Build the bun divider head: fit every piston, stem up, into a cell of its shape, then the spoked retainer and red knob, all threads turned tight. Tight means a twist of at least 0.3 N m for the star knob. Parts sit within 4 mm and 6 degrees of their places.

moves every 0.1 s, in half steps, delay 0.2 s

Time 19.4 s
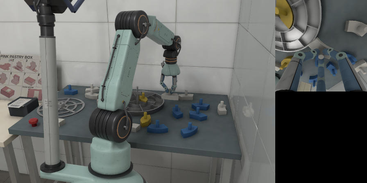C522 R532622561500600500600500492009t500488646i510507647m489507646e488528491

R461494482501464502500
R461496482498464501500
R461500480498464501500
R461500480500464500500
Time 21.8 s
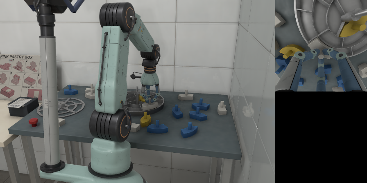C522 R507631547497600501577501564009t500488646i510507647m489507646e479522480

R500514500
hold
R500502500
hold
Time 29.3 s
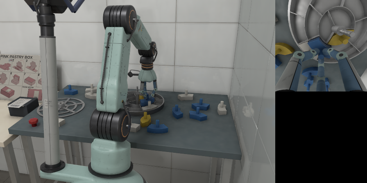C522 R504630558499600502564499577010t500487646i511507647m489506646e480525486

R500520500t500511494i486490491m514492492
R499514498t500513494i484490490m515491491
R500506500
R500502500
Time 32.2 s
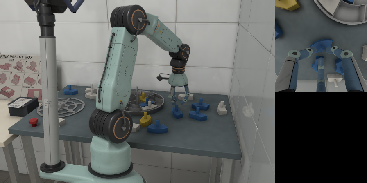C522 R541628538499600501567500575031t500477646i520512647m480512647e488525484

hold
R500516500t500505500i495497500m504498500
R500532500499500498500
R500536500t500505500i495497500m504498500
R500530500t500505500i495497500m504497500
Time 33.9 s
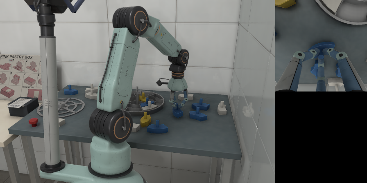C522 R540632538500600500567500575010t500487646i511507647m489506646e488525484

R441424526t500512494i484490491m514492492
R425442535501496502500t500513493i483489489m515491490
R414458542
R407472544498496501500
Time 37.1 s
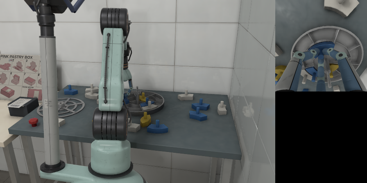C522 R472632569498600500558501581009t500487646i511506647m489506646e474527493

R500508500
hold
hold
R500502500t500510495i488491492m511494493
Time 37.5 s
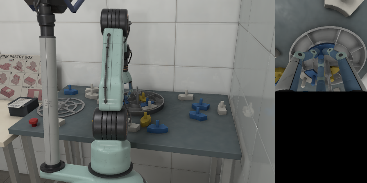C522 R472634569498600500558501581009t500487646i511506647m489506646e474528494

Rt500503499i496497498m504498498
R500500500t500499500i501500500m499500500
R500496500t500497500i503501500m497501500
R499486498t500495500i504502500m496502500
R498472494t500490499i509505499m492505500
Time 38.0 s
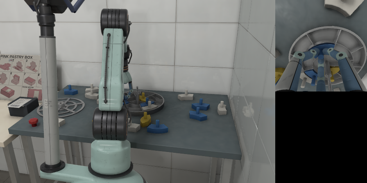C522 R472634569498600500558501581012t500485647i512507647m487507647e474528494

R497454474t500493499i507504499
R496442451t500496500i505503500m496503500
R494450423500498500500
R493468404
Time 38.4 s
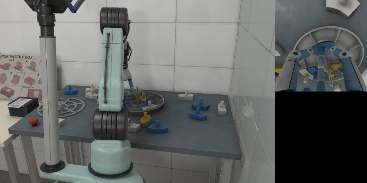C522 R472627565498600501558500581029t500477646i519511646m480511646e474524486

R493486396
R493498396498500499500
R492506394498498499500
R493510396
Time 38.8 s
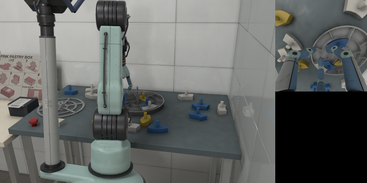C522 R470621545498600501557500582031t500476647i520512647m480511646e474518465

R493518410
R493524427498500499500
R495526456
R498522480
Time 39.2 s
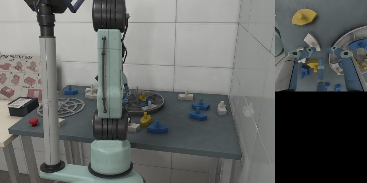C522 R469624524499600501557500582031t500476647i520512647m480511646e475517448

R500516494
hold
R500502500
hold
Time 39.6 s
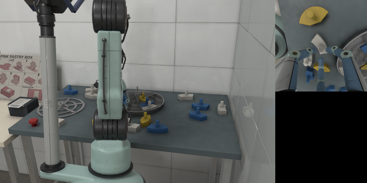C522 R468628520500600500557500582031t500476647i520512647m480511646e475517448

hold
hold
R500516500t500505500i495497500m504498500
R500530500
R500534500t500505500i495497500m504498500
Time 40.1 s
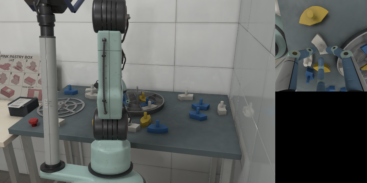C522 R468629520500600500557500582030t500476647i520512647m480511646e475517449

R500528500t500505500i495497500m504498500
R500516500t500505500i495497500m504498500
R500506500t500505500i495497500m504498500
Rt500505500i495497499m504498500
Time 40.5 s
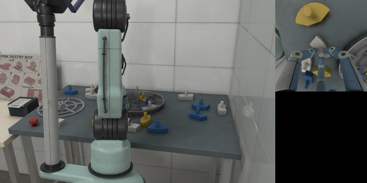C522 R468635520500600500557500582017t500483647i514508647m485509647e475517454

Rt500500499i499500499m504498500
Rt500503498i495497497m503498498
Rt500508496i489493494m509495495
R500498500t500511495i486492492m511494493
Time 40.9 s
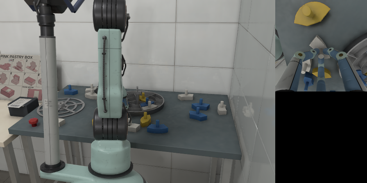C522 R468636520500600500557500582012t500486647i512507647m488507647e475517454

R500486500i487492493
R501470502i488492493
R502444508t500509496
R503422518500502500500t500510496i487492493m511493494
R506414536498504501500t500511495i486491492m513493493
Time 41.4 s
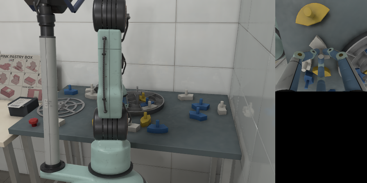C522 R469631520500600500557500582010t500487646i511507647m489507646e475517449

R512418555498506501500t500513493i484490490m514492491
R516434577500508500500i484489489m515491490
R518454591500508500500
R520472598500508500500m515491491
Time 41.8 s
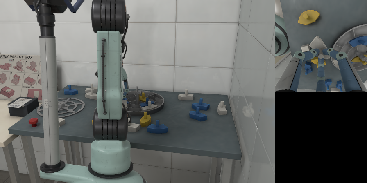C522 R470613529499600500559501580009t500487646i511507647m489507646e474517451

R522484604500508500500
R522488604502508499500
R521490602502508499500
R520490603502510499500i483493491m515490490
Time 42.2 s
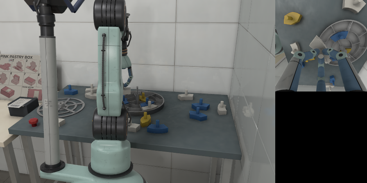C522 R475607551499600499564502577009t500487646i511504646m489507646e474519471

R520490605502510499500
R522490604502508499500
R522492604500508500500
R520506605500508500500i483494491m515489490
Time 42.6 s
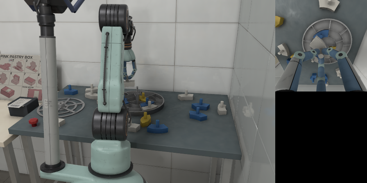C522 R479604573499600499569501572009t500487646i511504646m489507646e475526492

R519524601502508499500
R518550582502508499500
R514572563502506499500
R509578539
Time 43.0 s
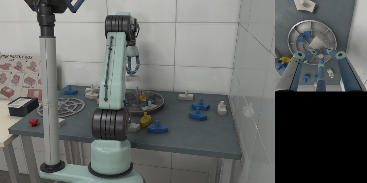C522 R483607595499600499574502568009t500487646i511504646m488507646e478540512

R504574520
R502554506i483495491
R501534502
R500516500
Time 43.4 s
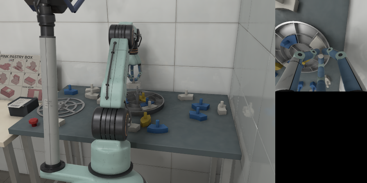C522 R485623603499600499575502566009t500487646i511504646m488507646e478546519

R500510500t500508496i488498494m511492493
hold
R499502498
Rm513492492
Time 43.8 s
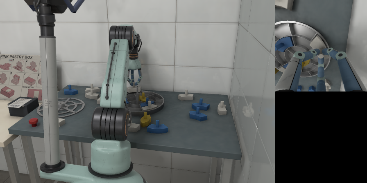C522 R485627603499600499575501566010t500487646i510506646m487507646e479546519

hold
hold
R498498501501494498500
R496498499503482497500
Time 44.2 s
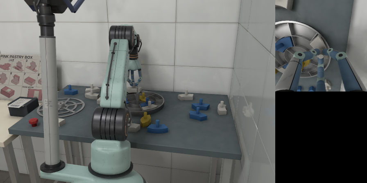C522 R485627603499600500575501566010t500487646i509506646m487506646e478546519

R496500499503480497500
R498504501
R500510500
R502512499i490496495m514493492
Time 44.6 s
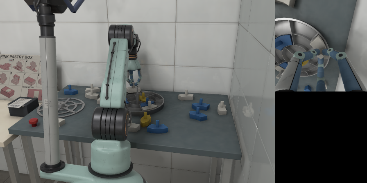C522 R484627603501600501567498574010t500487646i509506646m487506646e478545518

R502510499i489496495m515493492
R500510500t500510495i487495493m517492490
R500512500t499511495i485494492m518490489
R500512500t499512494i484494491m519489488
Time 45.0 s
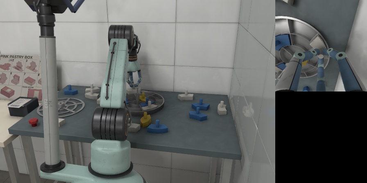C522 R485630603501600501567498574010t500488646i510506646m487507646e478546518

R500510500
R500510500t499511494
R500510500t499511494
R499506498500498500500t499511494m518490488
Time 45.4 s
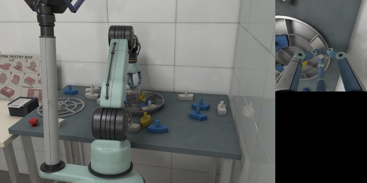C522 R485632603501600501567498574009t500488646i510506646m487507646e478546519

hold
hold
hold
R500500500t500507497i490496495m511494494
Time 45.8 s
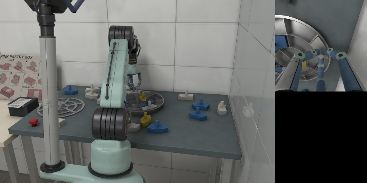C522 R484633603501600502567498574009t500488646i510506646m487507646e478546519

R500502500t500501499i498499499m502499499
R500500500t500498500i501501500m499501500
R500498500t500496500i503502500m497502500
R500488500t500492500i508505500m494504500
R495472497t500491500i510506500m492505500
R476454490i507504500m496503500
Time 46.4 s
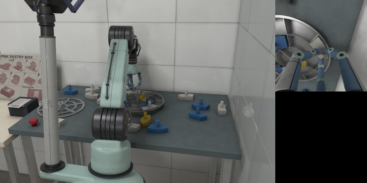C522 R484632602501600501567498574018t500483646i513508646m484509646e478546519

R458444483500496500500m499501500
R433454472500492500500i501500500
R417470464498492501500
R407488460498492501500
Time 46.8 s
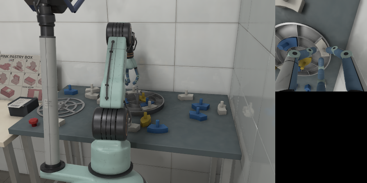C522 R476622599501600502565498576031t500477646i520512647m480512646e474541513

R405500459499492502500
R405508459499492502500
R410512462498492501500
R424520468498492501500
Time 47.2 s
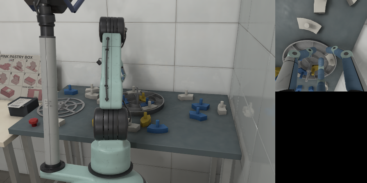C522 R455621590500600501560499580031t500477646i520512647m480512646e468535507

R438526472499494502500
R461526482
R483522492
R496516499
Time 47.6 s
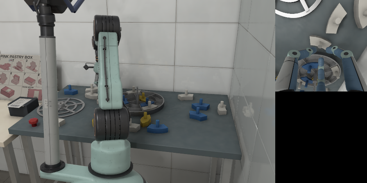C522 R442626584500600500556500583031t500477646i520512647m480512646e464535505

R500508500
hold
R500500500
hold
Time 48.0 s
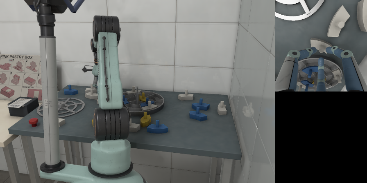C522 R441628583500600500556500583031t500477646i520512647m480512646e464535506

hold
R502514499t500504500i496497500m504498500
R502528499
R500534500i496497500m504497500
R500530500t500504501i496498500m504497500
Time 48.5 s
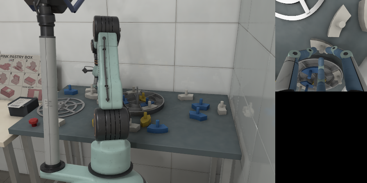C522 R442631584500600500556500583025t500480646i518510647m482511647e464536507

R500518500i496498500m504497500
Rt500504500i495498500m504498500
Rt500506500i495498500m504498500
Ri500500499m504498500
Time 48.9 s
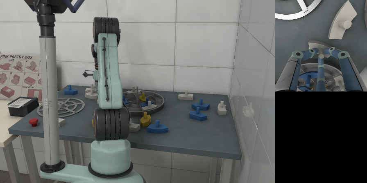C522 R441635584500600500557500583015t500484647i514508647m487507647e463537508

Rt500501500i499499500m501500500
Rt500505497i492495496m507496496
R500498500t500508495i486492493m511493493
R502488499t500509495m512493493
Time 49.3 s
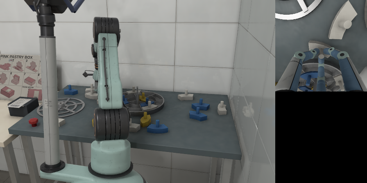C522 R441635584500600500556500583012t500486647i512507647m488507647e463537508

R504474499500498500500
R513460494500488500500
R523452487500478500500
R537454477500470500500t500509495i487492492m513493492
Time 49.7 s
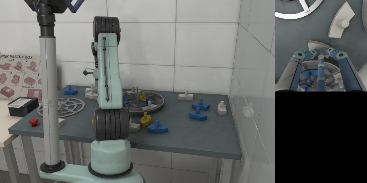C522 R443630583500600500553500585010t500487646i511507647m489506646e464535506

R548466471500466500500t500511494i485491491m514492491
R555476467498464501500t500512494i484491490m516491490
R557486467498464501500
R550500471500470500500
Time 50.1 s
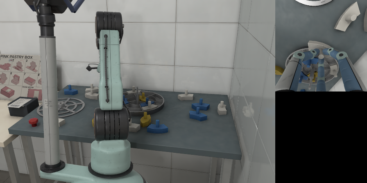C522 R452623577499600500531500595009t500487646i511506646m489506646e469530498

R541512476500476500500
R525520486500486500500
R511520495
R504516499
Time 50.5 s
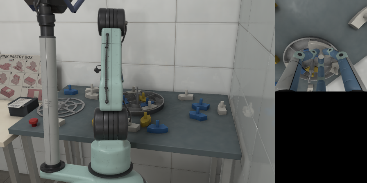C522 R461625572498600500514500599009t500487646i511507646m489506646e472527493

R502510499
R500506500
hold
hold
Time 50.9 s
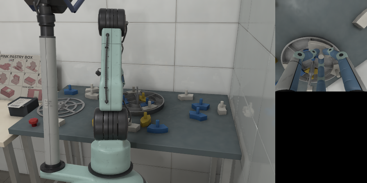C522 R462627572499600500514500599009t500487646i511507646m489506646e472528494

hold
R498502501
R498508501
R498512499
R499514498
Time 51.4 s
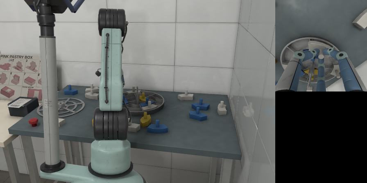C522 R461628572499600500514500599009t500487646i511507646m489506646e471528495

R500518500
R500522500
R500520500
R500514500
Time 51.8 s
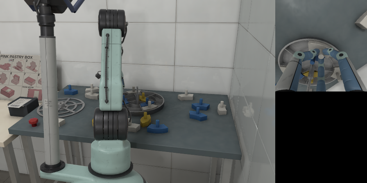C522 R461632572499600500514500599009t500487646i511507646m489506646e471529496

hold
hold
hold
R500502500t500506497i492495496m508496496
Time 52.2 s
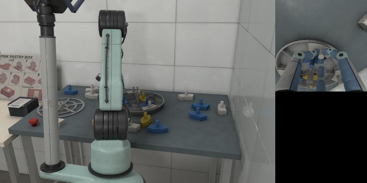C522 R461634572499600500514500599009t500487646i511507646m489506646e471529497

Rt500499500i499500500m501500500
R500500500t500498500i502501500m498501500
R500498500t500496500i503502500m497502500
R498488501t500491500i508505500m492505500
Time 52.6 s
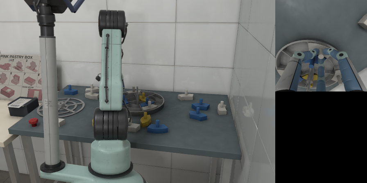C522 R461634572499600500514500599013t500485646i512507647m488507647e471529497

R495474504i508505500m492505500
R482456511500506500500t500495500i506503500m494503500
R466446525500510500500i502501500
R443452540500516500500
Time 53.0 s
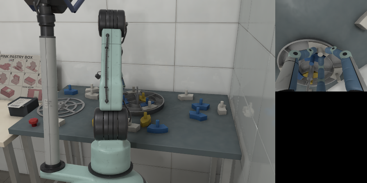C522 R459629573499600500515500599030t500477646i520512647m480511646e471528496

R427468550500520500500
R419484557500522500500
R417498558500522500500
R416506556500522500500
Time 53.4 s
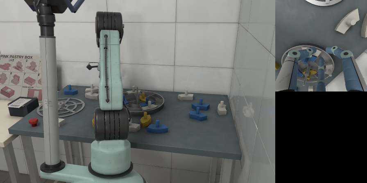C522 R445621583499600500529500596031t500477646i520512647m480512646e466533503

R420512553500520500500
R430520545500516500500
R448526536502512501500
R469526522502506501500
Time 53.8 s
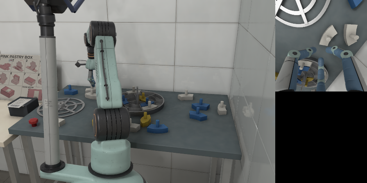C522 R428623594500600499543501590031t500477646i520512647m479512646e457543515

R488522510
R497514503
R500506500500500500500
hold
